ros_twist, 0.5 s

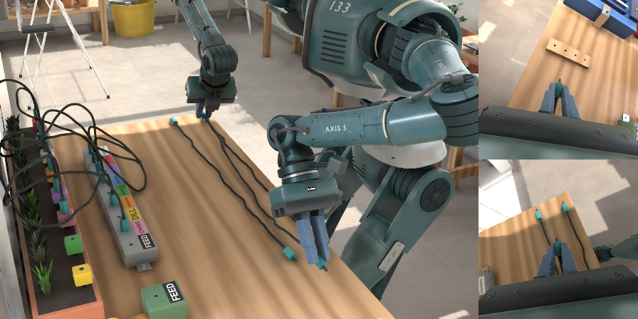R 323 -206 80, 1 -57 -82, -99 13 -10, 14. L 336 406 73, 2 62 -78, 98 13 13, 14. Base. Camera 767 1131 688, -33 -82 -46, -93 37 0

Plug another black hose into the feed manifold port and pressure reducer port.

right_twist: {linear: {x: 0.126, y: 0.058, z: 0.163}, angular: {x: 0.51, y: -0.30, z: -0.29}}
right_gripper: {position: 0.000}
left_twist: {linear: {x: 0.096, y: -0.007, z: 0.149}, angular: {x: -0.37, y: -0.44, z: 0.45}}
left_gripper: {position: 0.000}
cmd_vel: {linear: {x: 0.000, y: 0.000}, angular: {z: 0.000}}
